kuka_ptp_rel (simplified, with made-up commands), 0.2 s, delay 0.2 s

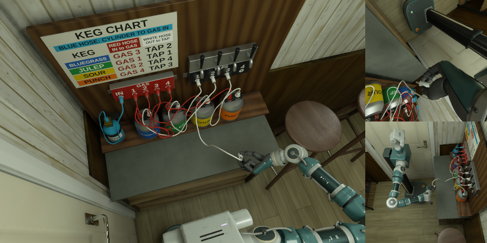R joints 41 93 -59 118 -44 55 -18, 401 -222 1030, 61 73 -31, -70 30 -65, 10, tips 15 34 124, 24 58 126, 7 59 125, -10 42 56, -22 41 51. Torso joints 758. Base. Camera 112 59 2057, 42 -4 -91, -10 -100 0

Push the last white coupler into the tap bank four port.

PTP_REL {A1 2.28, A2 -2.38, A3 2.77, A4 -3.81, A5 -3.19, A6 3.70, A7 -3.81}
GRIP(0.0)
